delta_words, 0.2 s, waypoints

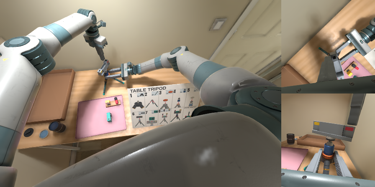R -257 673 536, -99 13 -10, -10 0 100, 40. L -264 558 591, 0 100 0, 89 0 -46, 0. Base. Camera 1611, 0 87 48, 100 0 0

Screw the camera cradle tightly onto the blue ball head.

R right 0 tipright 1 close 10 L right 3 up 5 near 38 ccw 6 open 1 B500500500
